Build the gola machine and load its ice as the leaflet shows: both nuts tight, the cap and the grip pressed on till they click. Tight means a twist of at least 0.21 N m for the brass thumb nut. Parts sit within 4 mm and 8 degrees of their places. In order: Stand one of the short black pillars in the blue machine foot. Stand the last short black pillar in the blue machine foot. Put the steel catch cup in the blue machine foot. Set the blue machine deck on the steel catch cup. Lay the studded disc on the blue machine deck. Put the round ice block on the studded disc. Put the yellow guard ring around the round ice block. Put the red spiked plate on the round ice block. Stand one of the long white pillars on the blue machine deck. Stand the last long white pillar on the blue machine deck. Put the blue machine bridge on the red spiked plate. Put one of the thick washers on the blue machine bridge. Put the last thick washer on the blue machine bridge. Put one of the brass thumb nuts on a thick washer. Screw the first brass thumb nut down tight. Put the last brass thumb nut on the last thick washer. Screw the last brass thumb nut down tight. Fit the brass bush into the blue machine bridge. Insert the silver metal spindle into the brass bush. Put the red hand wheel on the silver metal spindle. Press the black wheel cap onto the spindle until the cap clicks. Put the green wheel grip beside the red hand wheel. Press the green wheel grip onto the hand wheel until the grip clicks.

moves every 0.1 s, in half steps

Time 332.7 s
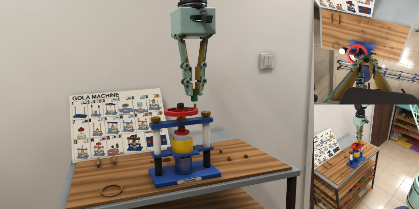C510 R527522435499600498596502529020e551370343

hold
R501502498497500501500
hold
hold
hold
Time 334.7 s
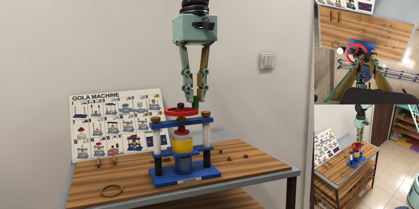C510 R528527434498600497596503529025e551372345

hold
hold
hold
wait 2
R500484500
R500470500500500500540
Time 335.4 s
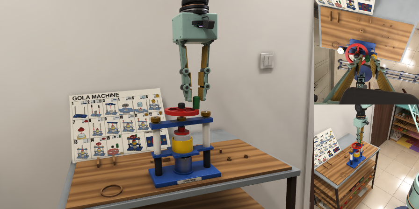C510 R528526434498600497596503529034e551371345

R498460499501500498540
R492466498501500494540
R473478492505502482540
R455490487510504469540
R442502482513504459540
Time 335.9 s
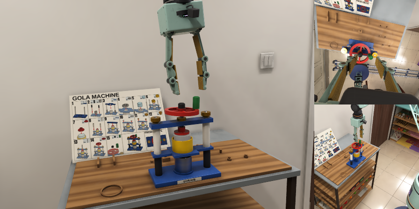C510 R523519433509600501596491527078e545369339

R445514484515504456527
R460530490513504464500
R478540495509502475500
R493536501
R498526499502500496500
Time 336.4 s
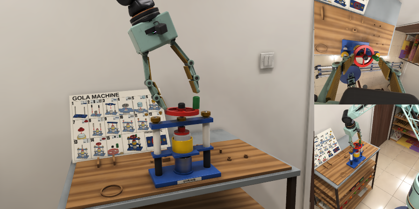C510 R514527431535593508590464523104e527375340

R501514498
R498510499
R500508500
R502508501
R503510499
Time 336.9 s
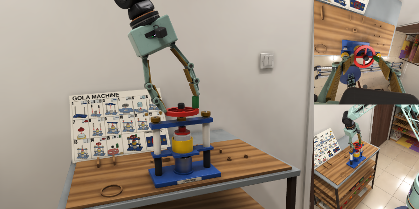C510 R514528430535593509590464523105e526376341

R502512501500500500496
R503514499
R503516499
R504518500
R504522500
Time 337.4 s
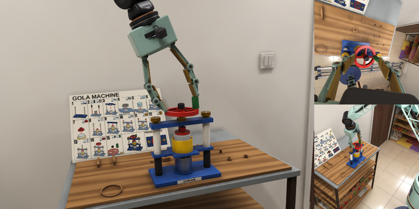C510 R514529430535593509590464522102e526376341

R504522500
hold
R504522500498500499507
hold
hold
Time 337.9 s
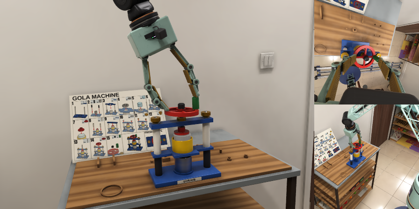C510 R514529430536593509590463522101e526376342

R504520502499500502500
hold
hold
R498514499
hold
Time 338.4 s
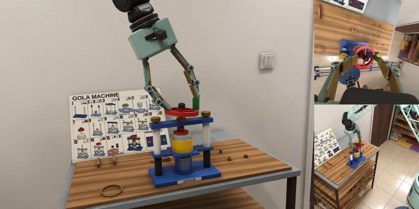C510 R515530431537592509590462522101e525377342

hold
R498516499
R498518499
R498520499
hold
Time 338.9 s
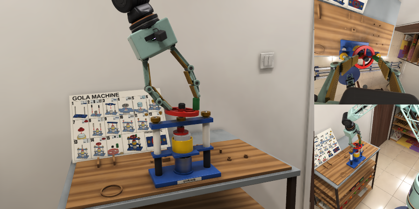C510 R515530431538592510589461522101e525377342

hold
hold
R498520499
R498522499
hold
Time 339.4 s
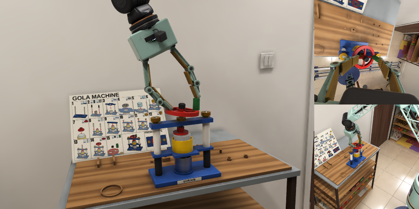C510 R515530431538592510589461522101e525377343

hold
hold
R496522498
R496526498
hold
